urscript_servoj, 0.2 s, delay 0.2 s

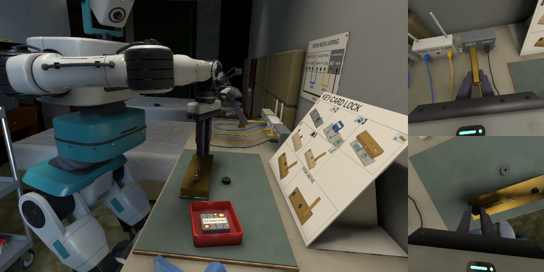R joints 95 -2 -92 92 -85 88 106, 360 89 60, 0 0 -100, -22 -98 0, 24. L joints 108 92 -104 135 -118 75 61, 435 401 104, 55 14 -82, 26 -97 0, 21. Torso joints 238. Base. Camera 609 -606 344, -32 90 -30, 94 35 4
servoj([1.6502, -0.0307, -1.5973, 1.6011, -1.4911, 1.5378, 1.8501]) # right
rq_move(207) # right
servoj([1.8840, 1.6094, -1.8189, 2.3493, -2.0526, 1.3058, 1.0608]) # left
rq_move(212) # left
set_torso([0.238])
set_base([0.000, 0.000, 0.0000])

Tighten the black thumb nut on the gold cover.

servoj([1.6624, -0.0311, -1.6066, 1.6028, -1.4812, 1.5277, 2.7264]) # right
rq_move(226) # right
servoj([1.8860, 1.6104, -1.8167, 2.3508, -2.0511, 1.3081, 1.0602]) # left
rq_move(232) # left
